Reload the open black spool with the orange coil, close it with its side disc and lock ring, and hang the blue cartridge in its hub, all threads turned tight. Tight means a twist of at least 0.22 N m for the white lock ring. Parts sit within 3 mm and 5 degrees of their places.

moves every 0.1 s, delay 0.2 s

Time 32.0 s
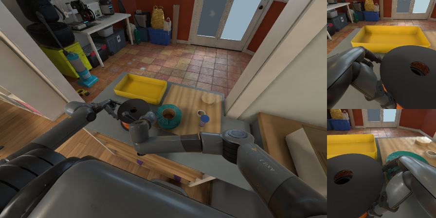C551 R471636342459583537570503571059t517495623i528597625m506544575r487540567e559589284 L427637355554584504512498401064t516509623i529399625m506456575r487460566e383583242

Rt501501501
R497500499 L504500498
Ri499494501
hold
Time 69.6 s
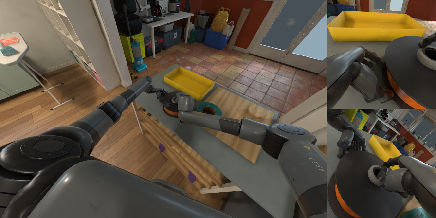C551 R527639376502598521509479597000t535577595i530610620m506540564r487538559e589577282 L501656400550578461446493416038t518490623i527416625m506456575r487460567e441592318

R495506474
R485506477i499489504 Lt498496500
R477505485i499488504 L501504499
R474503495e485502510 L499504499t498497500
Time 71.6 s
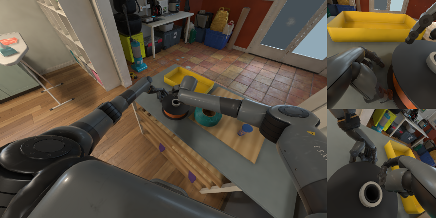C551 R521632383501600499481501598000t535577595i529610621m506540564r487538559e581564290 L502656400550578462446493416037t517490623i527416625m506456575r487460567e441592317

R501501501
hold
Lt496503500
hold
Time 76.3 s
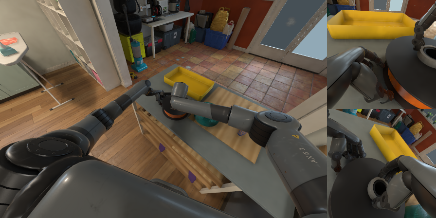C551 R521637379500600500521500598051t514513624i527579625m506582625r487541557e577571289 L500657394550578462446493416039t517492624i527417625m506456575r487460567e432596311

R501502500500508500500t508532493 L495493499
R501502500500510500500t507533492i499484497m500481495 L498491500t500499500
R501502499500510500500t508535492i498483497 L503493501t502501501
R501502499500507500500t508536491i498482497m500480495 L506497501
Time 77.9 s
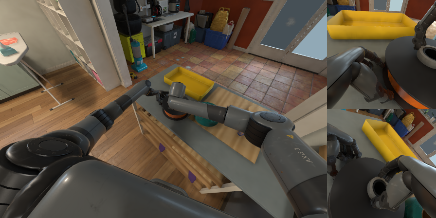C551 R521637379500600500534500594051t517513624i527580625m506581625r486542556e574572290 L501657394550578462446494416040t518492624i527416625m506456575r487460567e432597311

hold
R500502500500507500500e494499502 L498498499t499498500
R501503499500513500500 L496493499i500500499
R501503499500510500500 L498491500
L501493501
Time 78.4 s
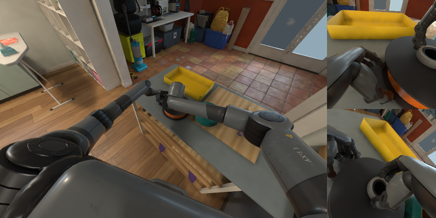C551 R521637379500600500539500592051t518513624i527580625m506581625r486542556e573572290 L500656393550578462446493416039t517492623i527416625m506456575r487460567e432597311

L503497500t500501500
L503500499
L502503499
L501504500
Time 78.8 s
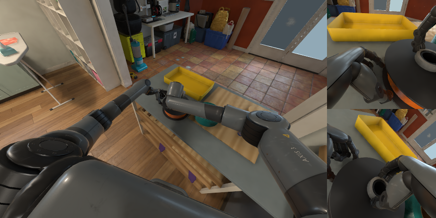C551 R522637378500600500544500590051t517513624i527580625m506581625r486542556e572572290 L500654393550578462446494416038t517491623i527416624m506456575r487460567e430596311

L501505500
L501505500
L500504500
L500503500
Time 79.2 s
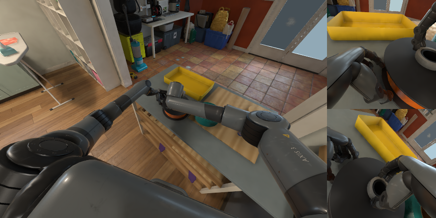C551 R522637378500600500544500590051t517513624i527580625m506581625r486542556e572572290 L501656393550578462446494416039t517492623i527416624m506456575r487460567e431597310

L500504500
L500504500i500500501
hold
Rt505537491 L501503499t499499501
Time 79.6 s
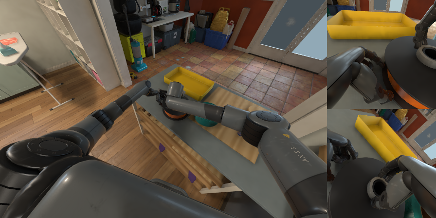C551 R522637378500600500544500590051t518513624i527580625m506581625r486542556e572572290 L501657393550578462446494416039t517492623i527416624m506456575r487460567e432597311

Li500501500
hold
R500503500500502500500 L500503499
R500503499500506500500 L498498499
R501503499500509500500 L496493499
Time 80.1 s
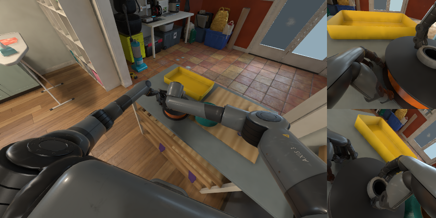C551 R522637379500600500545500590051t517513624i527580625m506581625r486542556e572572290 L501657394550578462446494416039t517492624i527416625m506456575r487460567e432597311

R501503499500511500500 L498491500
R501503499500512500500 L502493501
hold
R500503499t510536491 L503501500
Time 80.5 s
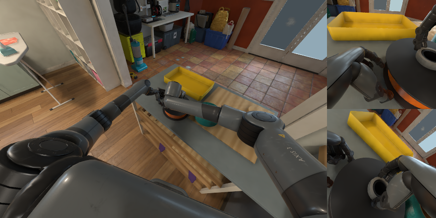C551 R522637378500600500555500584051t514513623i526579625m506581625r486542556e570573291 L500654393550578462446494416038t517491624i527416625m506456575r487460567e430597310

R500503499500502500500 L502504499
L501505499
L500505499
L500505500
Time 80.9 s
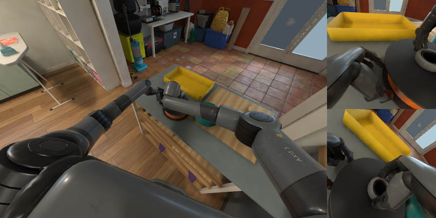C551 R522637378500600500558500582051t515513623i526579625m506581625r486542556e568573291 L501654393550578462446494416038t517491624i527416625m506456575r487460567e431597310

L500504500
Rt511536491 L501503500
L500504500
L500504500
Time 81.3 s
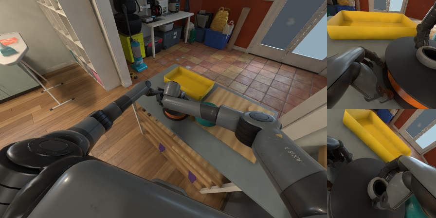C551 R522637378500600500558500582051t515513623i526579625m506581625r486542556e568573291 L501656393550578462446494416038t517491624i527416625m506456575r487460567e431597310

Lt500500499
Rt507537490 L501504500
Lt499500499
hold
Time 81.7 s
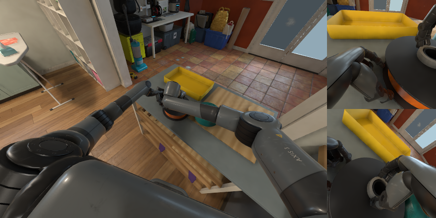C551 R522637378500600500558500581051t518513624i527579625m506581625r486542556e568573291 L501657393550578462446493416039t518491624i527416625m506456575r487460567e432597311

R499504500500502500500 L500502499t498499500
R499504500499507500500 L498497499
R499504499499511500500 L496493499
R499504499500509499500 L498491501
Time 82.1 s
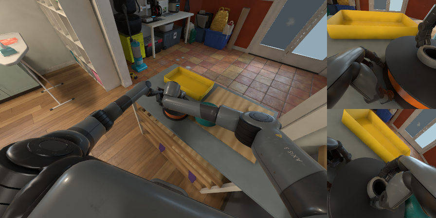C551 R522637378500600500560500580051t518513624i527580625m506581625r486542556e568573291 L501657393550578462446493416039t517491623i527416625m506456575r487460567e432597311

L502493501
R500504499 L504497500t501500500
Rt508536491 L503501499
L501504499
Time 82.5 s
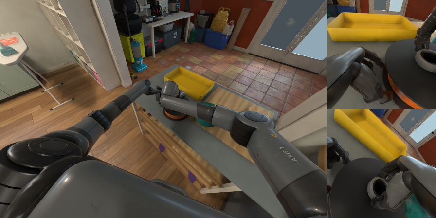C551 R522637378501600500566500575051t517513624i527580625m506581625r486542556e565574291 L501654393550578462446494416038t516491623i527416625m506456575r487460567e430597310

L501505500
L501505500
L501505500
L500505500
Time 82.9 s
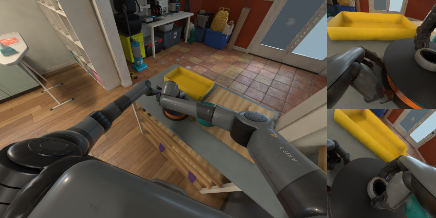C551 R522637378501600500566500575051t517513624i527579625m506581625r486542556e565574291 L501655392550578462446494416038t517491623i527416625m506456575r487460567e431597310

L500504500
L500503501
L500504500
L500504500
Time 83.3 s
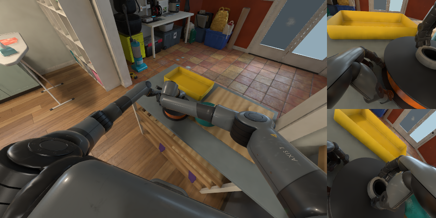C551 R522637378501600500566500575051t517513624i527579625m506581625r486542556e564574291 L501656392550578462446494416039t517491623i527416625m506456575r487460567e431598310

Lt499500501
Lt498500501
hold
Rt506528495i499487498m499485496 Lt498499500
R500504500499499500500t502510499i500495499m500495499
R500503500499498500500t500499500i500501500m500501500 Lt497501500i500498500
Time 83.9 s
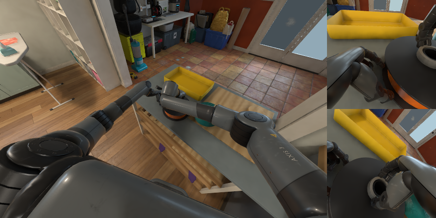C551 R522637378501600500566500575051t517513624i527580625m506581625r486542556e564574291 L501657393550578462446493416039t518492624i527416625m506456575r487460567e432598310

Rt500499500i500501500m500501500 L501502499t497502500i500497500
R500501500t500498500i500502500m500501500 L500500500t497503500i500496500
R500497499t500498500i500502500m500502500e503496501 L498496501i500498500
R500492500t500494500i501505500m500505500r500499502e505493502 L495491502t499503499e492496501
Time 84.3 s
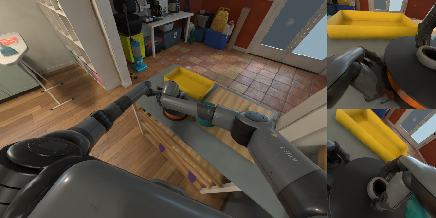C551 R522637378501600499565500576055t516510624i527581625m506583625r486542556e565574291 L501656393550578462446493416041t517493624i527414625m506456575r487460567e432597310

R500485500t500490500i501510500m500510500r500499505 L492488505e493493503
R500480500t500493500i501507500m500507500r500500506 L489488508t502500500
R500483499t500497500i500503500m500502500r500499505 L491492508
R500489500t500501500r500499505 L494495506
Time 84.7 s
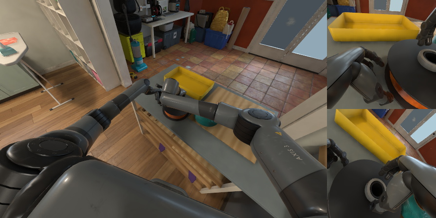C551 R522633378501600499565500576070t516503624i527589625m506590625r487541559e566571292 L499653394550578462446493416044t515495623i527413625m506456575r487460567e429596311

R500495500r500499504 L497498503
R500498500
Rr500500502
hold
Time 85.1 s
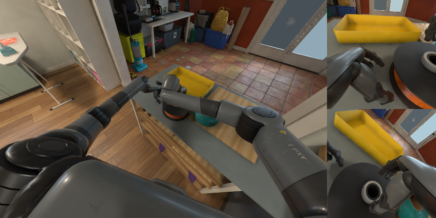C551 R522629377500600499565500576071t516503624i527590625m506590625r487541565e567569292 L496651396550578462446493416044t517495624i527413625m506456575r487460567e429594312

hold
Rt500499500i500502500m500495499
Rt501494500i501508500m500478491
Rt500488500i501513500m500459470
Rt500486498i501513499m500461456
Rt500490498m500476460
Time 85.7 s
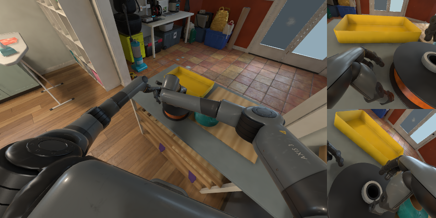C551 R522629377501600499565500576070t517501624i528592625m506583623r487540567e567569292 L496651396550578462446494416044t517495624i527413625m506456575r487460567e429594312

hold
Rm500499492
Rm500500498
hold
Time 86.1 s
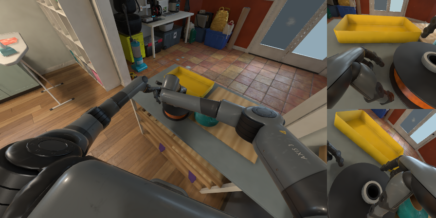C551 R522629377501600499565500576070t517488622i529605624m506544577r487540567e567569292 L496651396550578462446494416044t517495624i527413625m506456575r487460567e429594312

R503500499501500501500t500503501i500497501
R507500496501502501500
R515500492502505501500t500504501i499496501 L500499500
R524500486504508502500t500503501 L500498500
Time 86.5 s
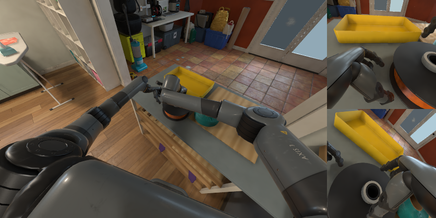C551 R523629377500600500565500576069t517488622i529604624m506544575r487540567e568569292 L496651396550578462446494416044t517495624i527413625m506456575r487460567e430594312

R534500481506510503500t500505501 L500497501
R541501477507512503500t500502501i500498500e542505481 L501497501500499501500
R545501475507514503500t500503500 L501495501
R546501475507515503500t500507501i500493501m500500499r500500499 L499492501500500500500
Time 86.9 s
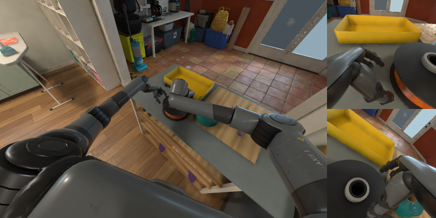C551 R534629371497600507574497567063t517493623i528600625m506544575r487540567e579572288 L496650396550578462446493416044t517495624i527413625m506456575r487460567e429594312

R546501475507515504500t500502500i500499500r500499500 L497487502
R546501474507514504500t500505501i500495501r500499500e535504470 L497481503
R546502474507514503500t500515501i499485501m500500498r500500498e532501469 L496478502500499500500
R545501475507515503500t500501499i500498499m500500501r500501500e528501468 L493477499500497500500
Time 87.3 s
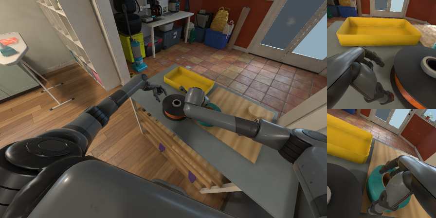C551 R554629360494598519587495549056t517497624i528596626m506544574r487540566e596575276 L496646397550578462447493416044t517495624i527413625m506456575r487460567e428593312

R545501475507515503500t500500499i500501499m500500501e526501467 L489478494500493500500
R545501474507515503500t500498499i500502499m500500501r500500501e525499465 L485480489500488499500
R545501474507514503500t500511500i499489500m500500497r500500498e522497465 L482481483499483499500
R545501474507514503500t500501500i500499500m500499500r500499500e520495464 L480482478499480499500
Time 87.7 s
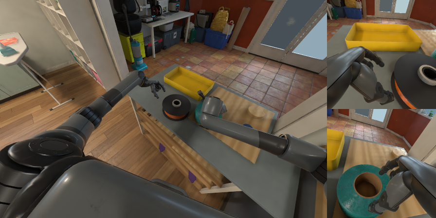C551 R573629350495595531596495529050t517502624i528592625m506544575r487541566e609575262 L492636396552578466453493412044t517495624i527413625m506456575r487460567e421592310

R545501474507515503500t500510500i499492500m500500499r500500499e518494464 L481484476500480498500
R545501475507515503500t500496499i501504499m500500502r500500502e516491465 L483486479500482498500
R544501476507514503500t500498499i500501499 L487490485499486499500
R544502475507514503500 L492494491499491499500e489499485
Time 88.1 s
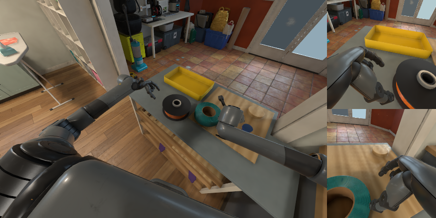C551 R593629339498591542600499507039t517509624i527585626m506544574r487540565e619573247 L484629388561577483480493402044t517495624i527413625m506456575r487460567e405593296

R542502477507514503500t500498500i500501500 L496497495500496499500
R537501480506512503500 L498499498500499500500
R527501485505509502500
R517500490503506501500
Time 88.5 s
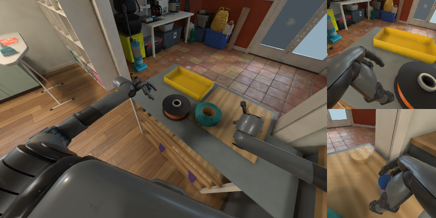C551 R611630329504586552599504487044t517505623i527587625m506544575r487540567e624569232 L481627385563577490492493401044t517495624i527413625m506456575r487460567e399593289

R510500495 L500501500
R504500498500501500500
hold
hold
